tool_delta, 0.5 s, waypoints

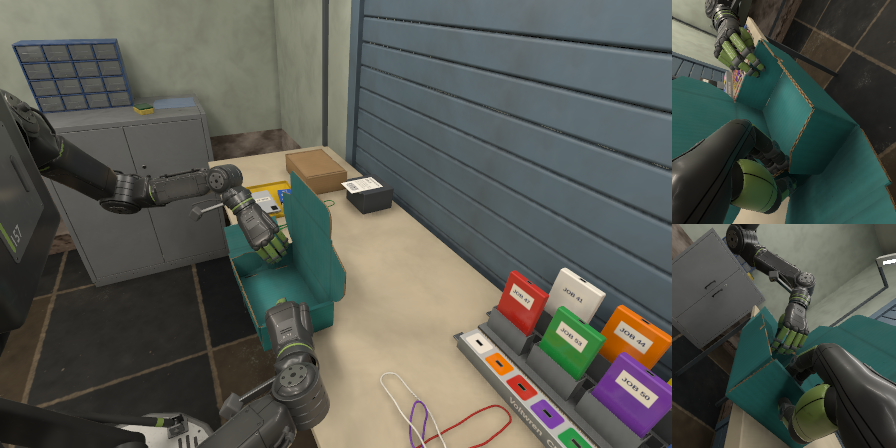R -83 548 465, 4 78 62, -38 -56 73, 8, tips 11 44 118, 23 67 126, 5 68 126, -10 43 56, -22 42 51. L -146 553 691, 38 91 18, -44 0 90, 0, tips 15 -40 123, 21 -51 125, 5 -52 125, -12 -52 120, -27 -53 108. Base. Camera 592, 1 55 84, 100 -2 0

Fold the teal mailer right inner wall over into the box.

R500497501500500501492t508518493i498479492m500477489r500500500l500500500 L500501501500500500500t506465480i498524486m500510495r501504498l500500500 B500500500
